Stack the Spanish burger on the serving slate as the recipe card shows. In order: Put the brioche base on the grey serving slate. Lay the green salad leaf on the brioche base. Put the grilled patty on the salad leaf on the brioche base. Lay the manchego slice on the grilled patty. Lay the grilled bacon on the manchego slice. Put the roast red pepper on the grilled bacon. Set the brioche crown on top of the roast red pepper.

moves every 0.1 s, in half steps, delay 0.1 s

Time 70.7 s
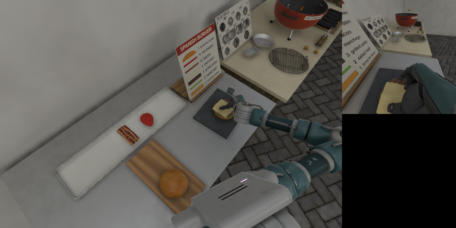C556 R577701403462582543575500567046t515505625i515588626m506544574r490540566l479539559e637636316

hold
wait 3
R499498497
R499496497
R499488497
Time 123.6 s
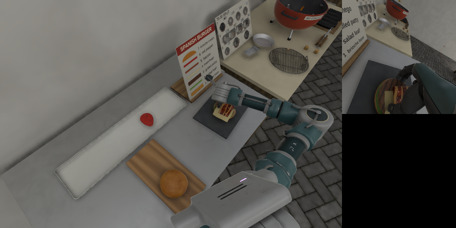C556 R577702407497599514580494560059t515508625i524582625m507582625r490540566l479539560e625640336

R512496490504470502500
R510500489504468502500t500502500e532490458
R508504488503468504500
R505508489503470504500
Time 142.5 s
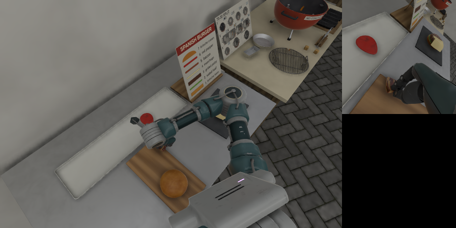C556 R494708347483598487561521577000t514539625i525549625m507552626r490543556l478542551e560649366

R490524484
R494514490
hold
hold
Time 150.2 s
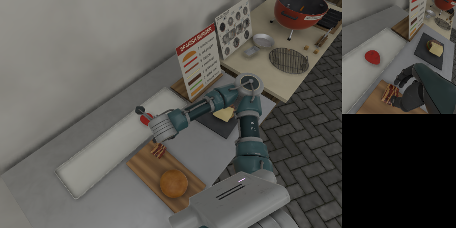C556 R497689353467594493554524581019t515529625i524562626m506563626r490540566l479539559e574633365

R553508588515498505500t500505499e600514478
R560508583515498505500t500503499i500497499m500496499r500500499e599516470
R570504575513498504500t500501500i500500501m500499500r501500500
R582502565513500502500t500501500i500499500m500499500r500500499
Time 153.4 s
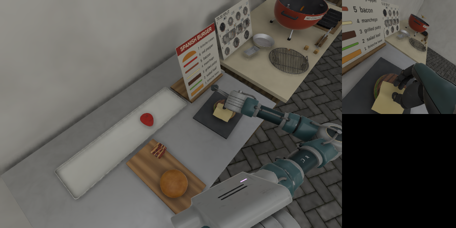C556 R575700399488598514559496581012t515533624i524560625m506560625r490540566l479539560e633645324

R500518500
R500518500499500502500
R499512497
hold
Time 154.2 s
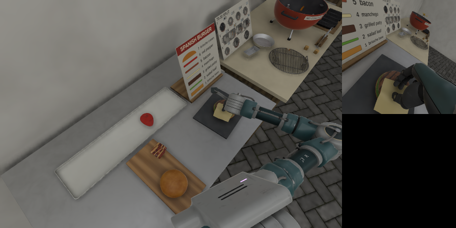C556 R575704400487598513559497581012t515534624i524560625m506561625r490540566l479539560e633645324

R505500509
R506500514
R506500514m500500501
R507500512
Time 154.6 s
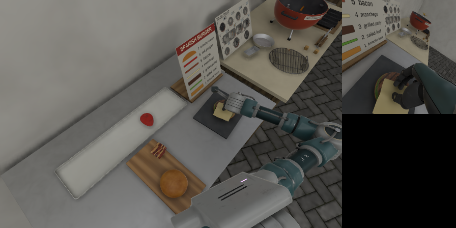C556 R577705402487598513559497581012t515533624i524560625m506560625r490540566l479539560e633644325

R505498512m500501501
hold
R499500502m501503501
hold
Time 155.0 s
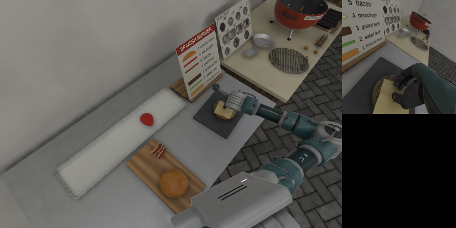C556 R578704404487598513559497581012t515533625i524560625m506559625r490540566l479539560e633644325

hold
Rm500503501
R500500500
R503500504
R505500509m500503502
R505500512
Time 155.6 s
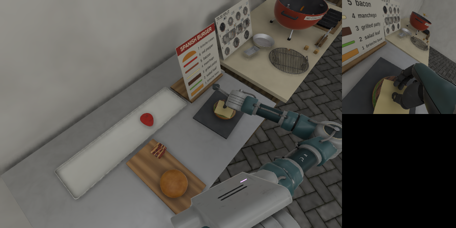C556 R578704405487598513559497581012t515533624i524560625m506560625r490540566l479539560e633644325

R505500512
R505500512
R506498510m500504502
R502486505
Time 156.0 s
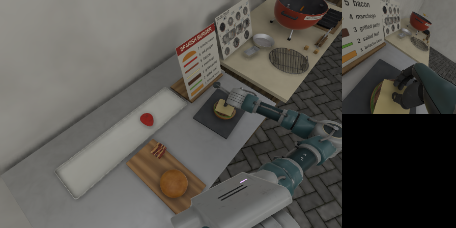C556 R579704408487598513559497581012t515533624i524560625m506559625r490540566l479539560e632644326

R498472499m500505501
R495456491505500504500m500501500e507512486
R494448486505500507500m500498499
R491446482508498511500m500497499
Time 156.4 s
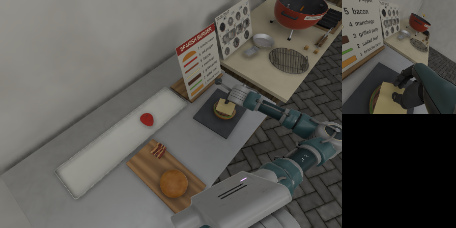C556 R579697407485598515559497581014t515533624i524560625m506563626r490540566l479539560e633646324

R491456482508498511500
R495474487507500508500
hold
hold
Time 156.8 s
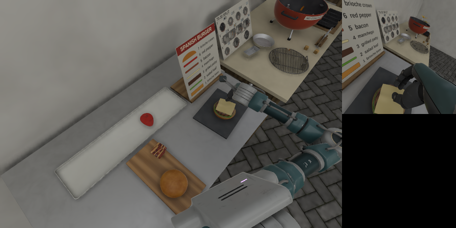C556 R578691405480596519559496581013t515533624i524560625m506561626r490540566l479539560e635647320

hold
hold
R480484486498500504500t500497500i500504500m500503500
R460472472496500509500t500491500i500509500m500509500
R439476457494500517500t500489500i500511500m500511500
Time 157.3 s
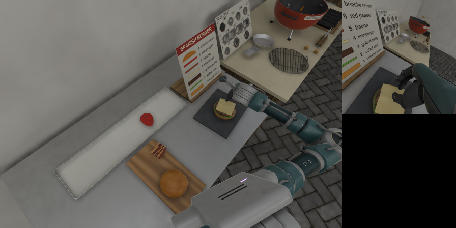C556 R575689404478596519559498581016t515532624i524562625m506562626r490540566l479539560e635646321

R424488445495502524500
R414502438494504526500
R411508436491502522500e483502525
R409514436487502518500
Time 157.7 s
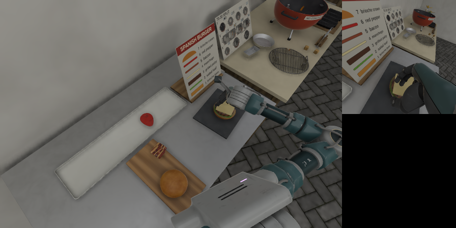C556 R559687393463592515560511579035t515522624i524572625m506572626r490540566l479539560e633646324

R409516436486502515500
R408518437483502512500
R408518437480500510500
R408516437477498506500
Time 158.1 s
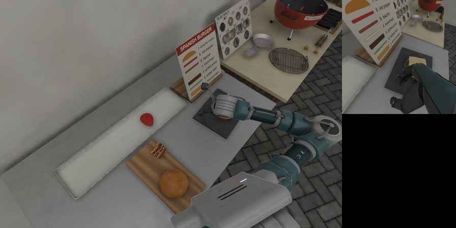C556 R540691380454589507559525576035t515522624i524572625m506572626r490540566l479539560e625643336

R408516437476496504500
R406514438473494500500
R406516438470492497500e409472567
R407518439468490493500
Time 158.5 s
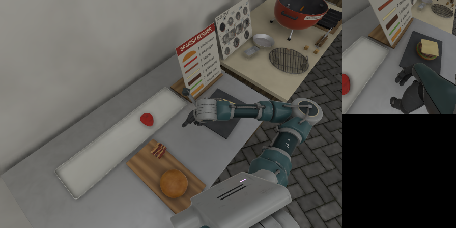C556 R521694367453588489557539572035t515522624i524572625m506572626r490540566l479539560e608638351

R410522443469488491500
R421536448470488492500
R434546457477488493500
R457548470484492497500
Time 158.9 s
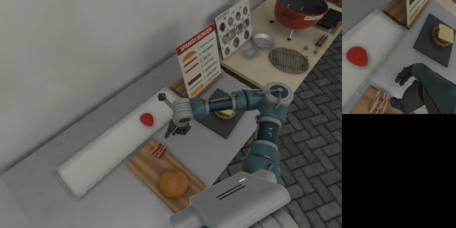C556 R503701355460585467554551567035t515522624i524572625m506572626r490540566l479539560e588636361

R474540481491496500500
R490524488
R498508495
R501500498500500500500
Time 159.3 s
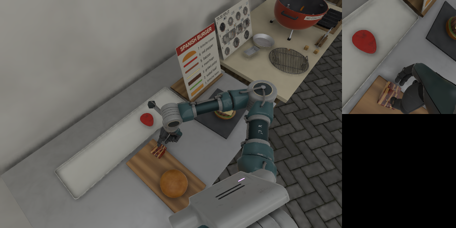C556 R498708352461584461553555565035t515522624i524572625m506572626r490540566l479539560e584638363

hold
hold
R499512497
R497526496
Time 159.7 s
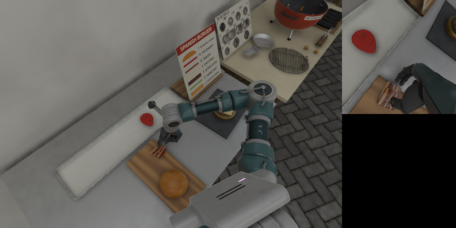C556 R499708352461584461553555565035t515522624i524572625m506572626r490540566l479539560e584639363

R497532496e495506502
R499528497
R499518497
hold
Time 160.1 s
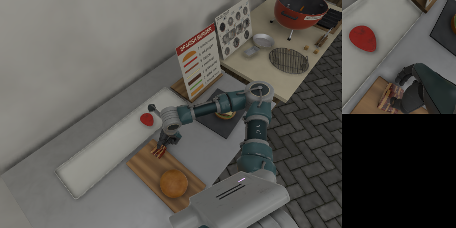C556 R498714352461584461553555565035t515522624i524572625m506572626r490540566l479539560e583640363

hold
R498498495
R495498493
R494498490
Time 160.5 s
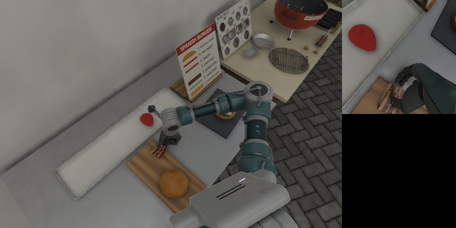C556 R498714351462584461553555565035t515522624i524572625m506571625r490540566l479539560e582640363

R492498489m500501500
R494498490
R495498491
R496496494499500502500
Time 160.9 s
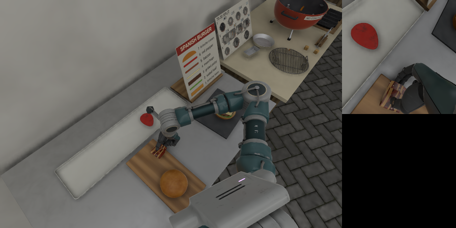C556 R497714350461584461553555565036t515522624i524572625m506572625r490540566l479539560e580640364

R497492496496500503500
R501490498496500503500
R501488498496500505500
R499488497495500506500
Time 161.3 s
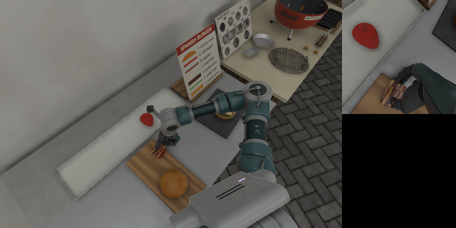C556 R496712350460582459552558563036t515522624i524572625m506572625r490540566l479539560e582640363

R499488497493500505500
R498488495493500505500
R496490494493500505500m500499500
R495494493493500505500
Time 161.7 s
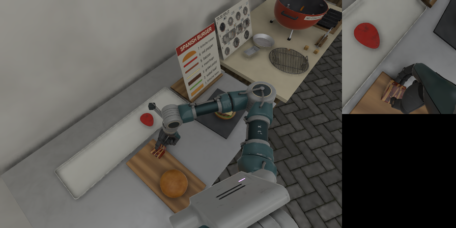C556 R496710349456578455549563560036t515522624i524572625m506573625r490540566l479539560e585640362

R495498493493500505500
hold
hold
hold
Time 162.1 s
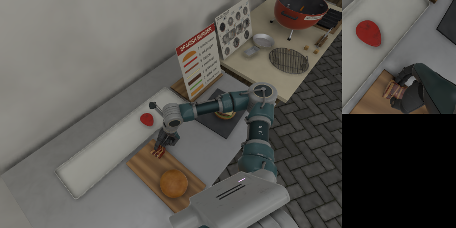C556 R495710349454575452548566558035t515522624i524572625m506572625r490540566l479539560e585640362

R499500497506500496500t500503500i500498500m500497500
R501504498511500492500t500505500i500496500m500495500
R501504498514500489500t500505500m500495500
R501504498514500489500t500505500i500496500m500495500
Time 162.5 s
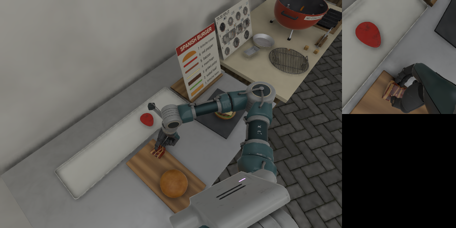C556 R495710349458580457551560562028t515526624i524569625m506567625r490540566l479539560e583640363

R499504497512500488500t500504500i500496500m500495500
R501504498512500488500t500504500i500496500m500495500
R501502498513500491500t500504500i500496500m500495500
R501502498513500491500t500504500i500496500m500495500e476492504
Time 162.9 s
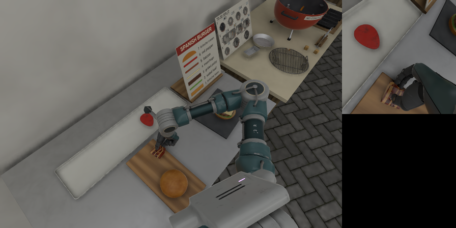C556 R496711349464586465555550567018t515530624i524564625m506562625r490540566l479539560e577639364

R501504498512500488500t500504500i500496500m500495500
R501502498512500490500t500504500i500496500m500495500
R503502499508500493500t500505500i500496500m500495500
R504502500t500505500i500496500m500494500
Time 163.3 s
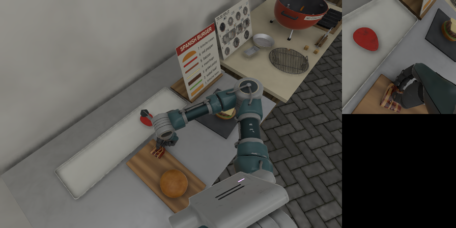C556 R496712350470591471558541571007t515535625i524559625m506556626r490540566l479539560e573638365

Rt500505500i500496500m500494500
R500500500t500505500i500495500m500494500
Rt500505500i500495500m500494499
Rt500507500i500495500m500495499
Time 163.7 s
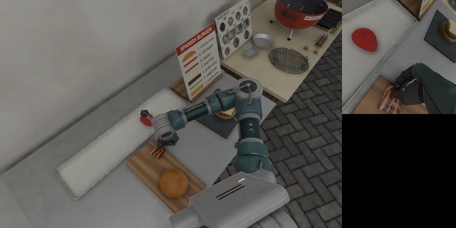C556 R497713351471591471558541571000t515539625i524554625m507551627r490540566l479539560e573638365

Ri500495500
Rt499503498i500494499
Rt499505498i499496499
Rt500513496i498494498m499493496r500500499l500500499
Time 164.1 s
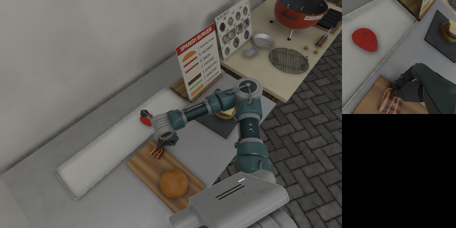C556 R497713351471591471558541571000t515538626i524550626m507550627r490540566l479539560e573638365

Rt501519495i498494498m499492496r500500497l500500497
Rt501521494i498492497m498491495l501500497
Rr500500497
Rr500500497l501501497
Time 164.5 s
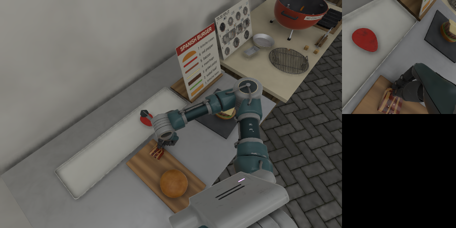C556 R496713351471591471558541571000t515542626i525550626m505549627r490540563l479539557e573638365

R500490496
R498480495t502517494r500500497
R496468494502500501500r500500497l500500498
R495460491l500500498
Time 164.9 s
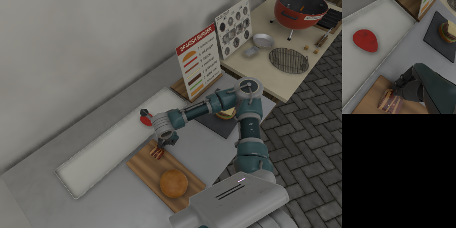C556 R496709350470591472558541571000t514542626i525550626m505549626r490540560l479540554e573637365

R494452490t502516495m501492496r500501497l500500498
R494450490i497494498l500501498e495476497
R493450492503498499500e496472498
R495450491504498500500r500501499
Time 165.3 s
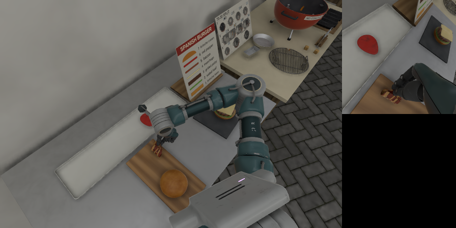C556 R495699349470592473557540571000t515542626i524550626m507550627r490541557l479541552e572632365

R499450493505498498500l500501499
R500450496505498498500r499501499
R499450497508498497500r499501499
R503450499510498498500r499502499
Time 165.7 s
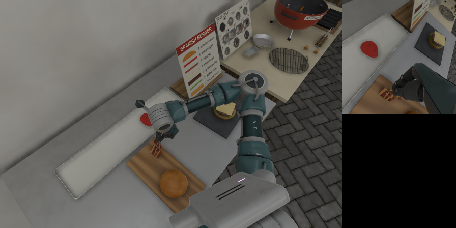C556 R495689349472593476557536574000t515542626i524550626m507550627r490542556l478542551e572627364

R504456500510498498500
R505464503508498497500
R502478501505498498500
hold
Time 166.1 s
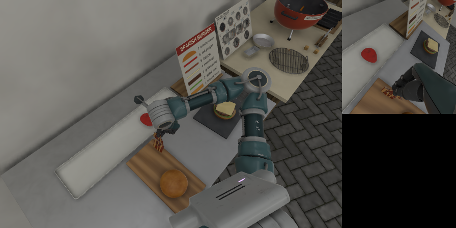C556 R496682350473595481556531577000t515542626i524550626m507550627r490543556l478542551e572624364

hold
hold
hold
hold
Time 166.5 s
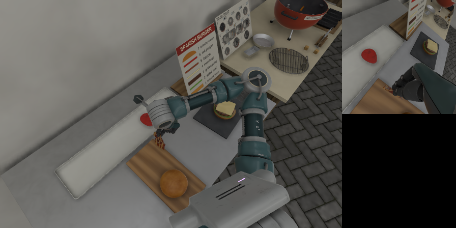C556 R496682350474595481556531577000t515542626i524550626m507550627r490543556l478542551e572624364

R502500496
hold
hold
hold
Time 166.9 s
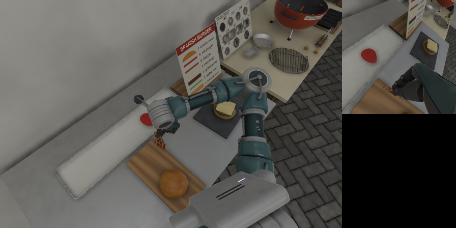C556 R496682349473595481556531577000t515542626i524550626m507550627r490543556l478542551e572624364

hold
hold
hold
R515482510504500502500
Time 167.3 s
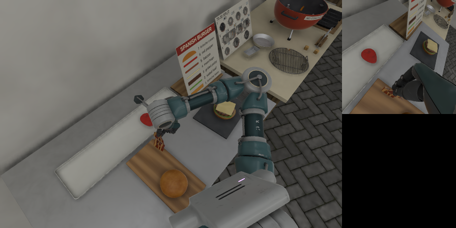C556 R496682349473595481556531577000t515542626i524550626m507550627r490543556l478542551e572624364

R535466524509500504500
R562460542513500509500e593500479
R579466552518502513500
R589476559520502514500
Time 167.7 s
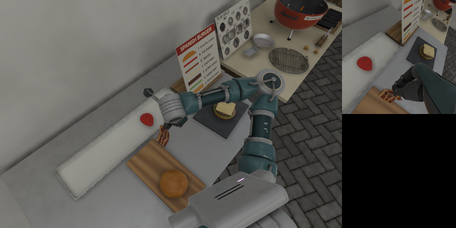C556 R507675358468594489555528579000t515542626i524550626m507550627r490543556l478542551e589625359

R592484563521502512500
R592488567520500510500
R592490567519498507500
R593492565515498505500
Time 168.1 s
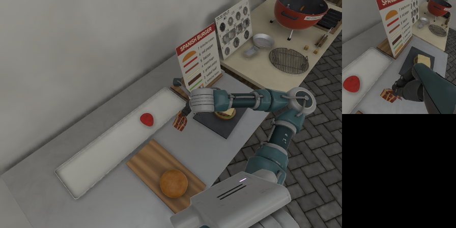C556 R526672372461592502553521582000t515542626i524550626m507550627r490543556l478542551e613636347

R591492564514498503500
R592492567512496499500
R591492569511496496500
R591492569508496493500e539536448
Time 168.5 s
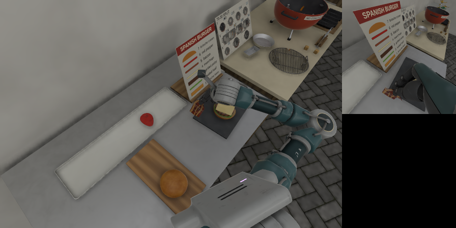C556 R545671387460591508550515585000t515542626i524550626m507550627r490543556l478542551e627644333

R589492568507496490500e529532459
R587490567506494487500e519522469
R587492567503494484500e511512481
R587492567501494480500
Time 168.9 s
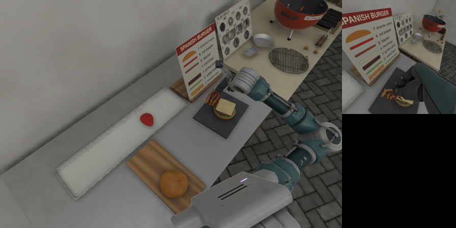C556 R564670401467594509547508588000t515542626i524550626m507550627r490543556l478542551e631649327

R586498569500494478500
R578510563502494479500
R568526553501496480500
R547534536503498486500
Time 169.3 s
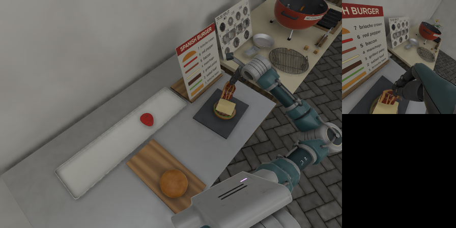C556 R581672415481598507545502590000t515542626i524550626m507550627r490543556l478542551e631648327

R528534520
R513522506502500496500
hold
hold
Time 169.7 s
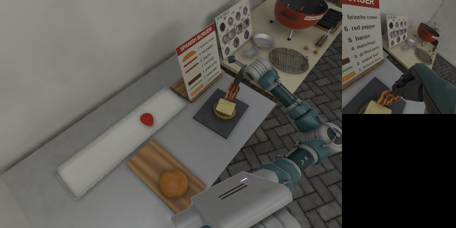C556 R585677418485599507544500590000t515542626i524550626m507550627r490543556l478542551e631648327

hold
hold
hold
R498498499
